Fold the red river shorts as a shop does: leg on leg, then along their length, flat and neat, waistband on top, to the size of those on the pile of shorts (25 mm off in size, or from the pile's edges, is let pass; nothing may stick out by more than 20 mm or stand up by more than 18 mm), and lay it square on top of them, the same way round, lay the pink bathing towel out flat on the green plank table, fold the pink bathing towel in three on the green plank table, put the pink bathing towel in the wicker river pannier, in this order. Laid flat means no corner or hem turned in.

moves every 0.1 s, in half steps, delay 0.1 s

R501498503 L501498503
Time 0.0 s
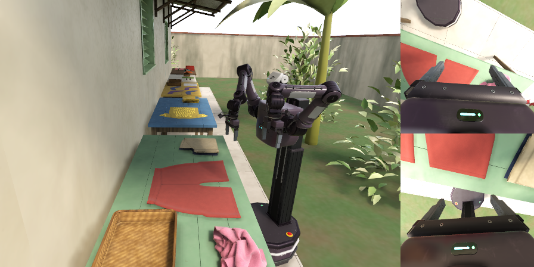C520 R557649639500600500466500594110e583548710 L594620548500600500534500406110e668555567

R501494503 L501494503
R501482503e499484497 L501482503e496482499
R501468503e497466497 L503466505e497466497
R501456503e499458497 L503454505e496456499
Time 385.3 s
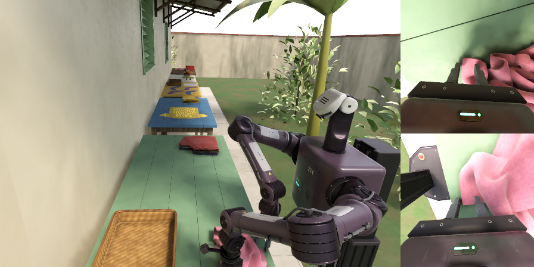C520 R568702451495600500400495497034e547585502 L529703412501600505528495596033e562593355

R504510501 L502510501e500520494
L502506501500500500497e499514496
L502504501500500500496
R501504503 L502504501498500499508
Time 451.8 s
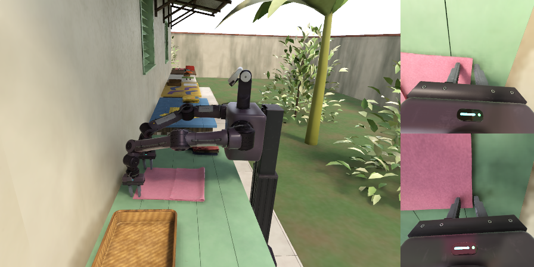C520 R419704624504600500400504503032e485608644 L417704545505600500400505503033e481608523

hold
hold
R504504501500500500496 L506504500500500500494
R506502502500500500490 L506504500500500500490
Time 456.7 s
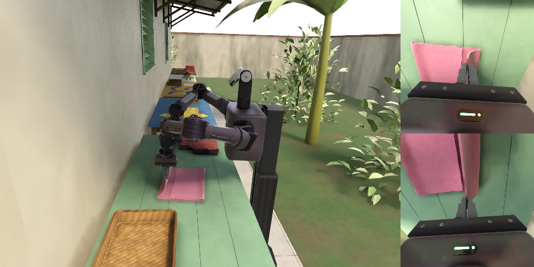C520 R464673622500600500400500503003e504580680 L461673544500600500400500503004e497581484

R551514498 L551514498
R551518498499500497500 L551518498
R551520498 L551520498
R549522499501500498500 L549522497499500497500
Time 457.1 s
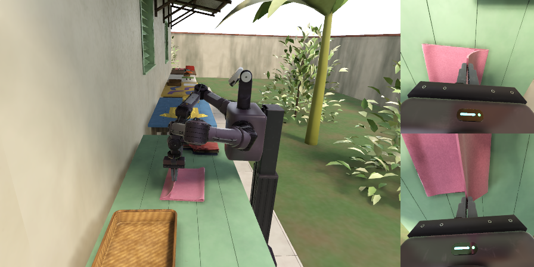C520 R475676622501600500400501503003e506582684 L472676543500600500400500503004e500583480

R547524498 L545522498
R542526499501500498500e497510501 L542526499501500498500
R540528498e497512503 L540530498501500498500
R536530499499500497500e496512499 L537530497501500498500
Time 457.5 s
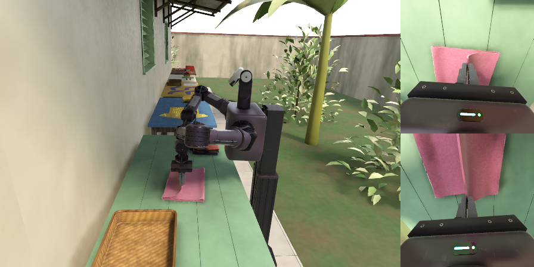C520 R485682622502600500400502503003e506585686 L482682543502600500400502503004e500586477

R532530500e495514496 L532530498
R523524499e494516498 L523524499
R515516499 L515516501
R508508501 L508508501499500497500
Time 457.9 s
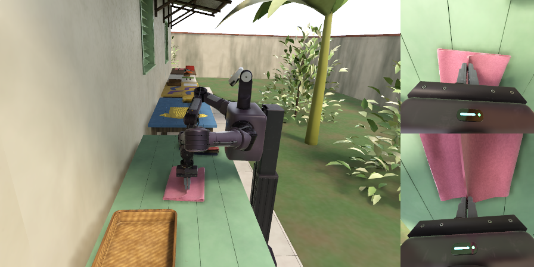C520 R491688621503600500400503503003e506588686 L489688543503600500400503503004e500589477

hold
L503498499500500500500
hold
hold
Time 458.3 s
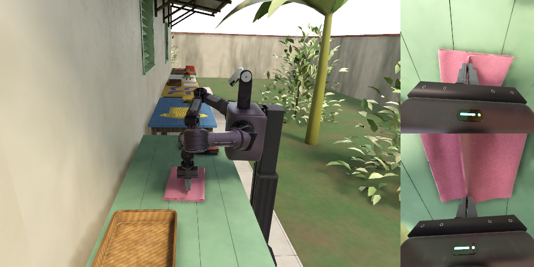C520 R492690622503600499400503503003e505588686 L489689543504600500400504503004e499590477

hold
R500498500 L499500502
R497498501 L497500501
L499498502
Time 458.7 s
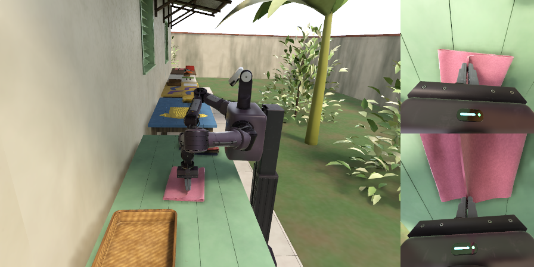C520 R492689622503600500400503503003e505588686 L489689543504600500400504503004e499590477

L502498501
hold
hold
R504502499 L504502499
R509504499 L508504501
